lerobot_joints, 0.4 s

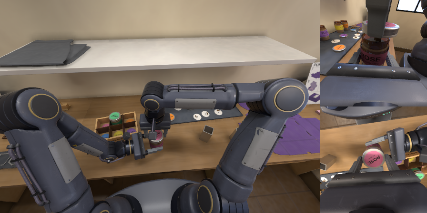R joints 9 31 72 108 -38 85 -100, 310 -27 183, 0 0 -100, 8 100 0, 67. L joints -10 37 -9 140 100 67 2, 318 -36 104, 15 -98 -14, -99 -15 0, 66. Torso joints 420. Base. Head -8 46. Camera 52 -11 635, 68 -9 -73, -13 -99 0
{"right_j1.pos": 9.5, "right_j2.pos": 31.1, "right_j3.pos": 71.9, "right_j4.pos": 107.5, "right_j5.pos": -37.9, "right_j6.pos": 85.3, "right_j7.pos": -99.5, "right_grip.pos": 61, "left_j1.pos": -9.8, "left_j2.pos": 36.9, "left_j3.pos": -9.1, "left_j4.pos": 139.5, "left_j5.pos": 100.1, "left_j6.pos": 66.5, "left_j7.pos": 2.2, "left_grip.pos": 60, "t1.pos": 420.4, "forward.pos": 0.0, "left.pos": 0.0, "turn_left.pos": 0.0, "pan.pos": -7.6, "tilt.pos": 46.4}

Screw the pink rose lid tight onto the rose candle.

{"right_j1.pos": 9.5, "right_j2.pos": 32.4, "right_j3.pos": 70.5, "right_j4.pos": 108.5, "right_j5.pos": -39.6, "right_j6.pos": 83.6, "right_j7.pos": -99.4, "right_grip.pos": 52, "left_j1.pos": -9.8, "left_j2.pos": 36.8, "left_j3.pos": -9.1, "left_j4.pos": 139.5, "left_j5.pos": 100.1, "left_j6.pos": 66.6, "left_j7.pos": 2.2, "left_grip.pos": 51, "t1.pos": 420.5, "forward.pos": -0.2, "left.pos": -0.1, "turn_left.pos": 0.0, "pan.pos": -7.5, "tilt.pos": 46.4}
